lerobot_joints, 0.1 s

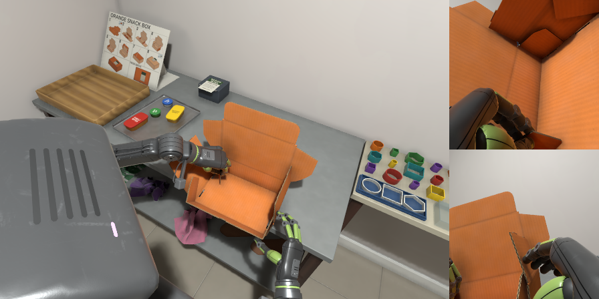R joints -23 16 3 124 110 -21 -44, 401 -145 917, 56 79 -25, 69 -28 66, 82, tips 15 0 125, 21 97 125, 4 97 125, -13 98 121, -28 97 106. L joints 51 41 -56 113 47 -57 -1, 514 86 901, 39 1 -92, -50 84 -20, 0, tips 15 -45 121, 22 -56 125, 3 -56 126, -10 -38 115, -27 -51 109. Torso joints 381. Base. Camera 24 -178 1564, 63 32 -70, 50 -86 6
{"right_j1.pos": -23.0, "right_j2.pos": 15.6, "right_j3.pos": 2.6, "right_j4.pos": 124.2, "right_j5.pos": 109.5, "right_j6.pos": -20.9, "right_j7.pos": -43.7, "right_grip.pos": 85, "right_thumb_x.pos": 14.9, "right_thumb_y.pos": -0.1, "right_thumb_z.pos": 125.2, "right_index_x.pos": 21.0, "right_index_y.pos": 96.7, "right_index_z.pos": 125.5, "right_middle_x.pos": 3.7, "right_middle_y.pos": 97.3, "right_middle_z.pos": 125.1, "right_ring_x.pos": -12.5, "right_ring_y.pos": 97.9, "right_ring_z.pos": 121.3, "right_little_x.pos": -28.0, "right_little_y.pos": 97.3, "right_little_z.pos": 106.0, "left_j1.pos": 51.0, "left_j2.pos": 41.2, "left_j3.pos": -55.6, "left_j4.pos": 112.9, "left_j5.pos": 46.5, "left_j6.pos": -57.3, "left_j7.pos": -1.3, "left_grip.pos": 0, "left_thumb_x.pos": 15.3, "left_thumb_y.pos": -44.6, "left_thumb_z.pos": 121.4, "left_index_x.pos": 22.4, "left_index_y.pos": -55.6, "left_index_z.pos": 125.4, "left_middle_x.pos": 3.2, "left_middle_y.pos": -55.8, "left_middle_z.pos": 125.5, "left_ring_x.pos": -10.3, "left_ring_y.pos": -37.7, "left_ring_z.pos": 115.0, "left_little_x.pos": -27.2, "left_little_y.pos": -51.0, "left_little_z.pos": 109.5, "t1.pos": 381.5, "forward.pos": 0.0, "left.pos": 0.0, "turn_left.pos": 0.0}

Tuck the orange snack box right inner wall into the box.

{"right_j1.pos": -21.7, "right_j2.pos": 14.5, "right_j3.pos": 2.4, "right_j4.pos": 123.1, "right_j5.pos": 109.5, "right_j6.pos": -21.2, "right_j7.pos": -44.7, "right_grip.pos": 50, "right_thumb_x.pos": 16.1, "right_thumb_y.pos": 27.3, "right_thumb_z.pos": 124.7, "right_index_x.pos": 20.6, "right_index_y.pos": 80.9, "right_index_z.pos": 127.0, "right_middle_x.pos": 3.7, "right_middle_y.pos": 88.6, "right_middle_z.pos": 125.1, "right_ring_x.pos": -12.5, "right_ring_y.pos": 93.0, "right_ring_z.pos": 121.3, "right_little_x.pos": -27.5, "right_little_y.pos": 94.3, "right_little_z.pos": 107.6, "left_j1.pos": 50.3, "left_j2.pos": 40.7, "left_j3.pos": -56.6, "left_j4.pos": 110.3, "left_j5.pos": 47.8, "left_j6.pos": -56.7, "left_j7.pos": -2.6, "left_grip.pos": 0, "left_thumb_x.pos": 20.1, "left_thumb_y.pos": -73.9, "left_thumb_z.pos": 104.1, "left_index_x.pos": 19.3, "left_index_y.pos": -35.3, "left_index_z.pos": 115.4, "left_middle_x.pos": 4.6, "left_middle_y.pos": -42.8, "left_middle_z.pos": 119.3, "left_ring_x.pos": -12.4, "left_ring_y.pos": -46.3, "left_ring_z.pos": 120.5, "left_little_x.pos": -27.2, "left_little_y.pos": -51.0, "left_little_z.pos": 109.5, "t1.pos": 381.0, "forward.pos": 0.0, "left.pos": 0.0, "turn_left.pos": 0.0}
